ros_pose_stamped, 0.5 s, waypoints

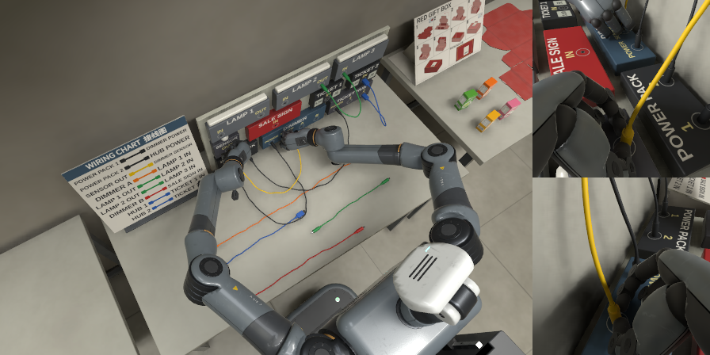R 724 -238 47, 77 -22 -60, 21 97 -9, 0, tips 17 34 109, 25 55 109, 6 45 64, -14 43 56. L 749 3 151, 80 8 -59, -3 99 10, 1, tips 18 -31 109, 24 -53 109, 6 -45 63, -14 -43 56. Base. Camera 162 286 1279, 34 -26 -90, -60 -80 0
right_pose: {position: {x: 0.7243, y: -0.2384, z: 0.0466}, orientation: {x: 0.075, y: 0.891, z: -0.085, w: 0.440}}
right_gripper: {position: 0.0000}
right_thumb: {thumb_x: 0.0171, thumb_y: 0.0340, thumb_z: 0.1088}
right_index: {index_x: 0.0246, index_y: 0.0550, index_z: 0.1091}
right_middle: {middle_x: 0.0056, middle_y: 0.0447, middle_z: 0.0638}
right_ring: {ring_x: -0.0135, ring_y: 0.0426, ring_z: 0.0563}
left_pose: {position: {x: 0.7486, y: 0.0027, z: 0.1514}, orientation: {x: 0.011, y: 0.891, z: 0.051, w: 0.451}}
left_gripper: {position: 0.0010}
left_thumb: {thumb_x: 0.0175, thumb_y: -0.0315, thumb_z: 0.1088}
left_index: {index_x: 0.0244, index_y: -0.0527, index_z: 0.1092}
left_middle: {middle_x: 0.0056, middle_y: -0.0452, middle_z: 0.0627}
left_ring: {ring_x: -0.0136, ring_y: -0.0429, ring_z: 0.0563}
base: {forward: 0.0000, left: 0.0000, turn_left: 0.000}

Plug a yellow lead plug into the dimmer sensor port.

right_pose: {position: {x: 0.7309, y: -0.2405, z: 0.0461}, orientation: {x: 0.158, y: 0.884, z: 0.088, w: 0.432}}
right_thumb: {thumb_x: 0.0235, thumb_y: 0.0601, thumb_z: 0.0904}
right_index: {index_x: 0.0226, index_y: 0.0340, index_z: 0.0932}
right_middle: {middle_x: 0.0056, middle_y: 0.0447, middle_z: 0.0639}
right_ring: {ring_x: -0.0133, ring_y: 0.0419, ring_z: 0.0568}
left_pose: {position: {x: 0.7556, y: 0.0042, z: 0.1506}, orientation: {x: -0.077, y: 0.892, z: -0.117, w: 0.430}}
left_gripper: {position: 0.0000}
left_thumb: {thumb_x: 0.0231, thumb_y: -0.0578, thumb_z: 0.0926}
left_index: {index_x: 0.0225, index_y: -0.0310, index_z: 0.0906}
left_ring: {ring_x: -0.0134, ring_y: -0.0421, ring_z: 0.0571}
base: {forward: 0.0001, left: 0.0000, turn_left: -0.001}
